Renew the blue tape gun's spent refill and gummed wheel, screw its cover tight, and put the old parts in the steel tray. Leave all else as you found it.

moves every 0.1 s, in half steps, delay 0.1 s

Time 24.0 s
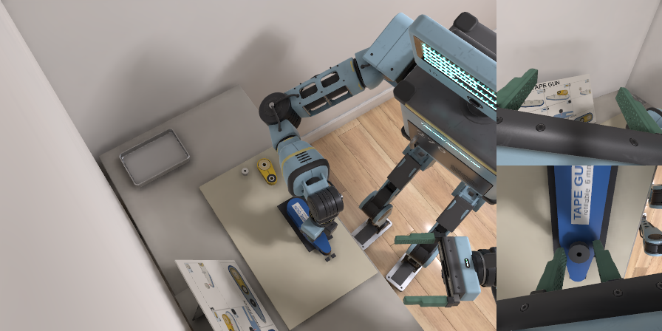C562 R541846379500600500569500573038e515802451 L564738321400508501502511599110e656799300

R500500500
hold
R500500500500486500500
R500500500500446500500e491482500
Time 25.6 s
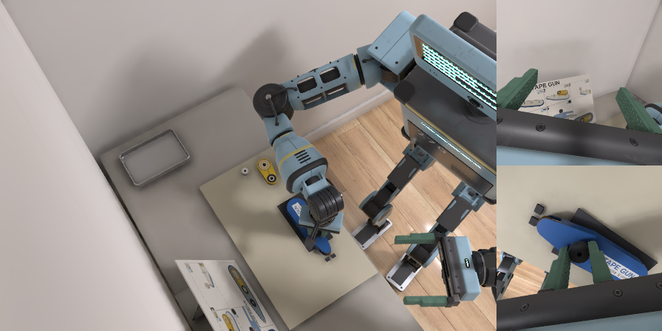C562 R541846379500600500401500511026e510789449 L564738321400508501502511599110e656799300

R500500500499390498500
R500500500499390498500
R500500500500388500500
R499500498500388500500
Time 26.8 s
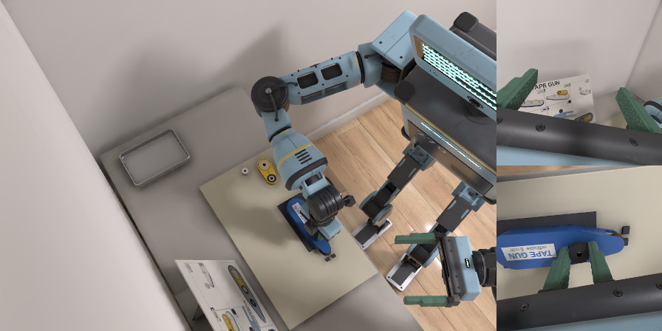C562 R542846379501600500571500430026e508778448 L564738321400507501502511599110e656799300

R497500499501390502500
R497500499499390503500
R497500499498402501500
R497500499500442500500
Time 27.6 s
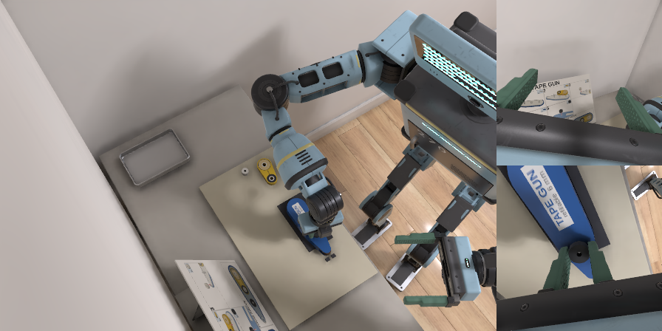C562 R542846379501600501595499530026e507775446 L564738321400508501502511599110e656799301

hold
R500500500500502500500
hold
R500500500500534500500
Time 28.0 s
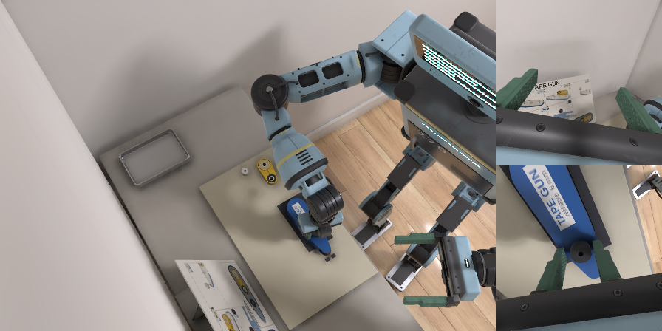C562 R541846379500600500595500530038e507775446 L564738321400508501502511599110e656799301

R500500500500580500500
R500500500500608500500e500508500
R500500500500616500500
R502498499500618500500
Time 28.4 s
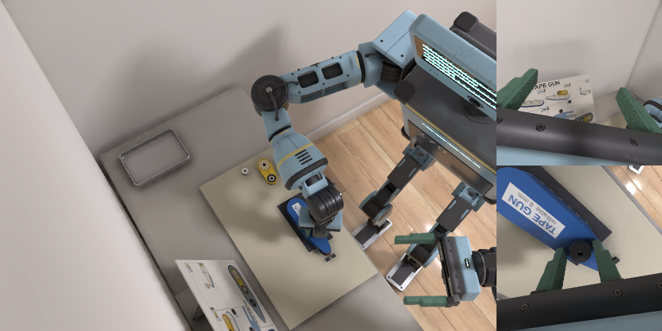C562 R541846379500600500596500471038e507777447 L564738321400508501502511599110e656799300

R502498499500618500500
R501500502500616500500
R500500500500616500500
R500500500500618500500e502510504
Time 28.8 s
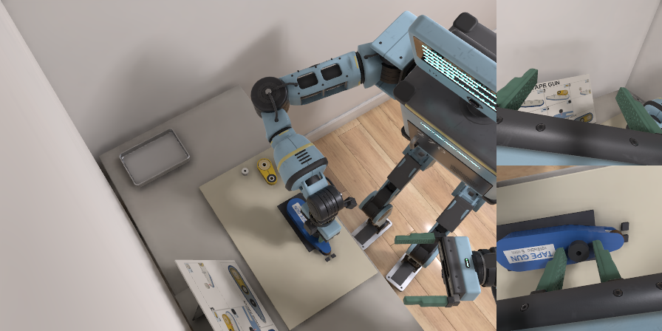C562 R541846379500600500549500413038e508779448 L564738321400508501502511599110e656799300

R500502500500618500500
R500500500500618500500
R501500502500616500500
R500500500501582502500
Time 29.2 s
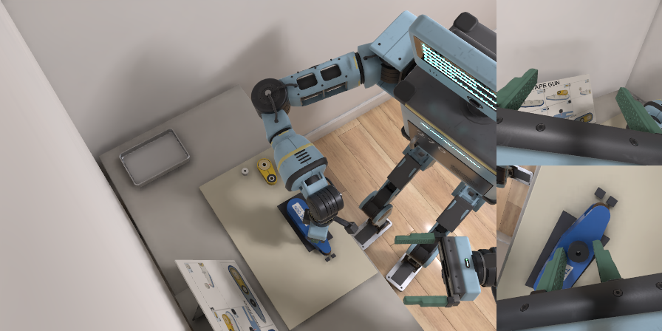C562 R541846379500600500465500406038e508782448 L564738321400508501502511599110e656799300

R500500500500536500500
hold
R500500500500500500500
R500500500500498500462
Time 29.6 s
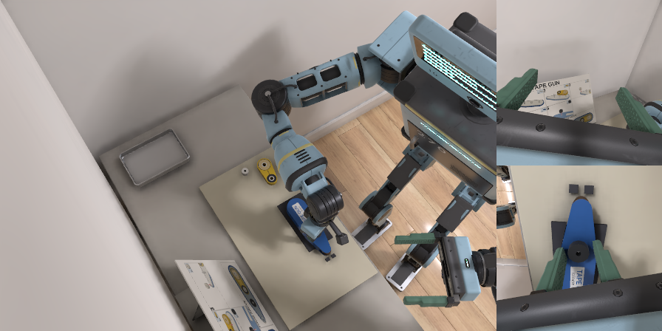C562 R541846379500600500433500426038e509784449 L564738321400508501502511599110e656799300

R500500500
R500500500500500500500
hold
hold
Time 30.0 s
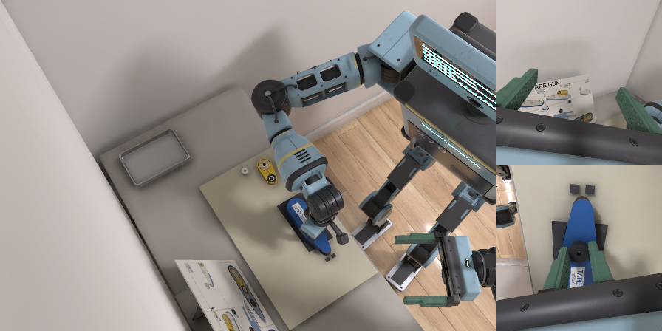C562 R541846379500600500433500425026e509784449 L564738321400508501502511599110e656799300

R500500500500466500500
R499500498500418500500
R499500498500390500500e496480495
R499500498500384500500
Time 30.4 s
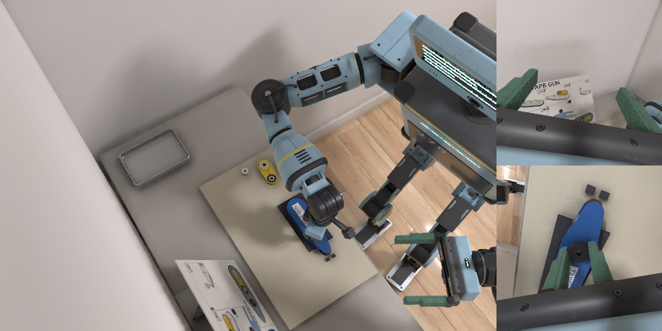C562 R541846379500600500467500406026e508783448 L564738321400508501502511599110e656799300

R499500498500384500500
R499500498500382500500
R497500499500382500500
R497500499498382501500e497480497
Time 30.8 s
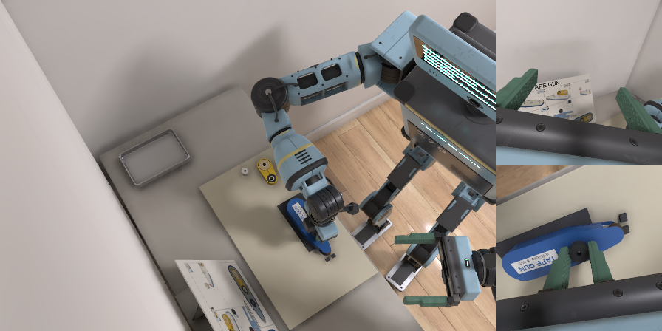C562 R541846379500600501550500414026e508780447 L564738321400508501502511599110e656799300

R497500499498382501500
R498500501500382500500
R500500500500384500500
R499500498500386500500
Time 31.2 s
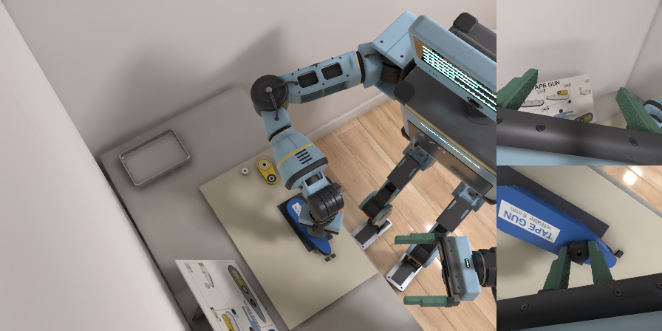C562 R541846379500600500599500483026e507776447 L564738321400508501502511599110e656799300

R500496500500418500500
R498490501500462500500
R498490501
hold
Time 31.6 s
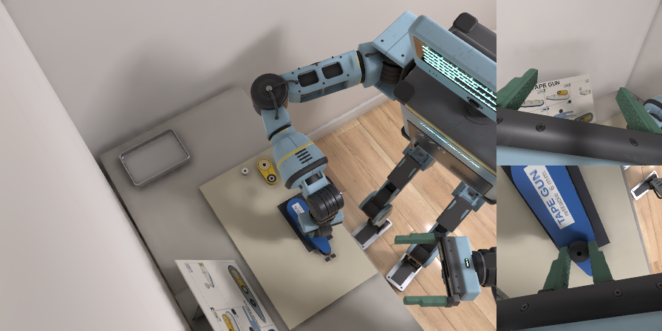C562 R541844379501600500595499531026e507774447 L564738321400507501502511599110e656799300

R500498500
hold
hold
R500486500e499484498
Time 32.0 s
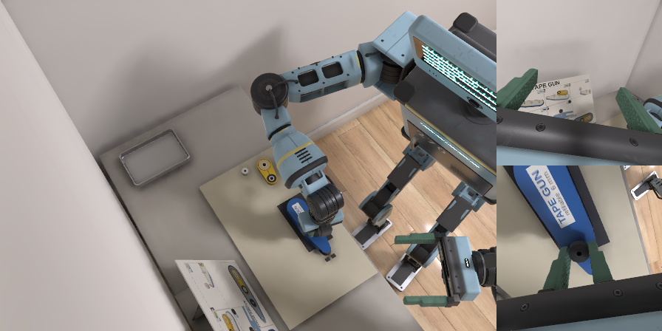C562 R541844379500600500595500531026e507774447 L564738321400508501502511599110e656799300

R498472496501504502500
R492466486499524503500
R486472473500546500500
R474482461499568498500
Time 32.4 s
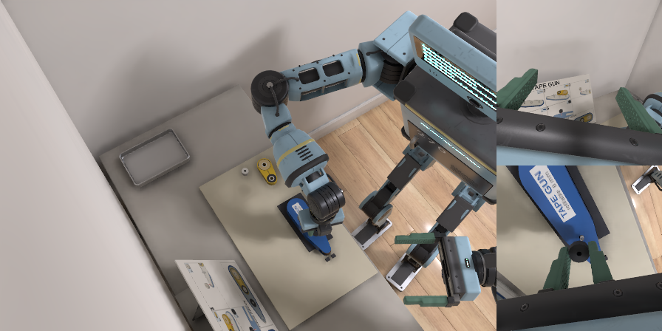C562 R540839377499600500598501519026e507771446 L564738321400507501502511599110e656799300

R469490455500582500500
R467496451500588500500
R467500451498588501500
R467504451498588501500
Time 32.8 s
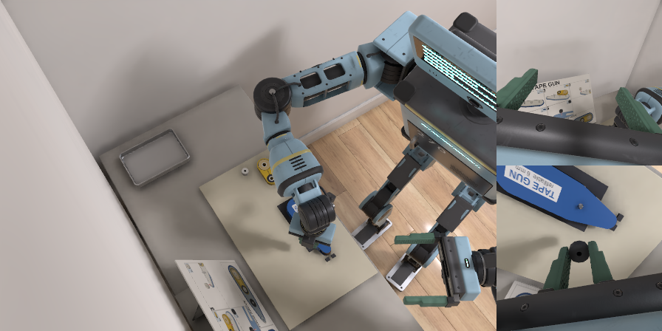C562 R533837367500600500592500460026e508771440 L564738321400508501502511599110e656799300

R467508451498586501500
R470528454498580501500
R475550463498568501500
R485564481500540500500
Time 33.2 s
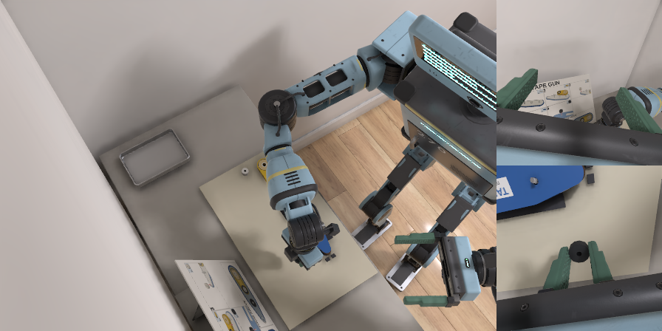C562 R527841357500600500552500414026e512774433 L564738321400508501502511599110e656799300

R493562494e510524489
R498548501
R500530500499500503500
hold
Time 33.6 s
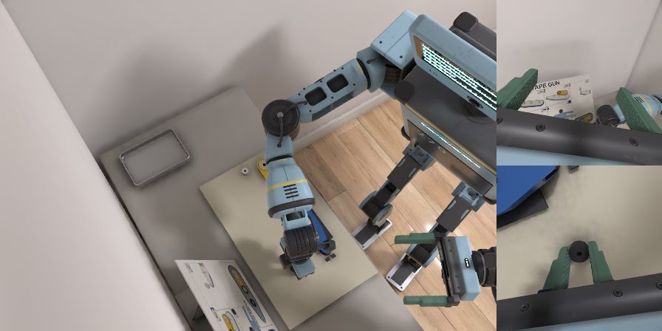C562 R526853356500600500541500409026e514780430 L564738321400508501502511599110e656799300

hold
R500500500
hold
R500500500500500500540
R500500500500500500540
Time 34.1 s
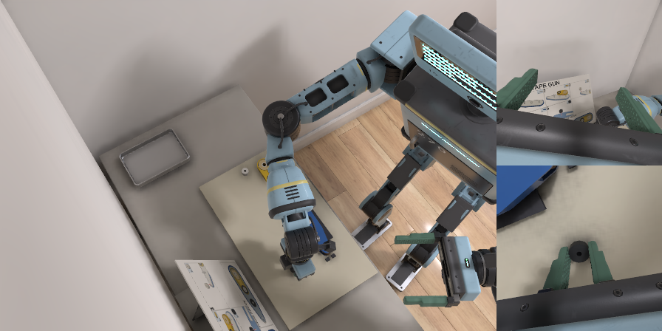C562 R526853355499600500541500409026e514780430 L564738321400508501502511599110e656799300

R500500500500500500536
hold
hold
hold
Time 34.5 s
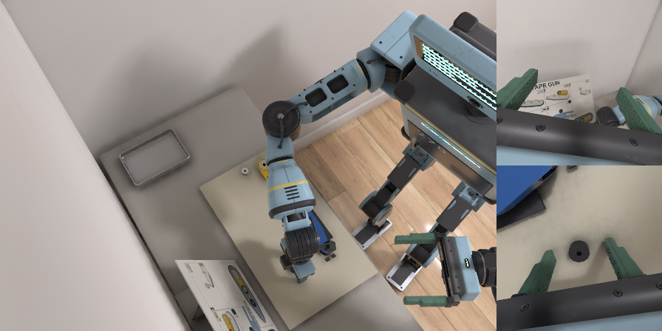C562 R526853355499600500541500409070e514780430 L564738321400508501502511599110e656799300

R500496500
R500482500
R501462502499500498500
R502436505500508496500
